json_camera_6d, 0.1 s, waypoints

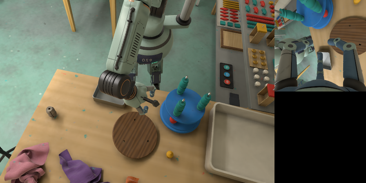R 32 33 820, 38 22 90, -77 61 18, 47, tips 0 -31 146, 28 16 146, -27 15 146. Base. Camera 962, 6 -52 -85
{"arm": {"position": [0.032, 0.033, 0.820], "rotation": [0.505, 0.764, -0.401, -0.773, 0.607, 0.184], "gripper": 0.047, "thumb": [0.000, -0.031, 0.146], "index": [0.028, 0.016, 0.146], "middle": [-0.027, 0.015, 0.146]}, "base": [0.000, 0.000, 0.000]}

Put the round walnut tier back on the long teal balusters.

{"arm": {"position": [-0.030, 0.052, 0.851], "rotation": [0.217, 0.853, -0.474, -0.720, 0.468, 0.513], "gripper": 0.048, "thumb": [0.000, -0.031, 0.146], "index": [0.027, 0.016, 0.146], "middle": [-0.028, 0.016, 0.146]}, "base": [-0.001, 0.000, 0.000]}
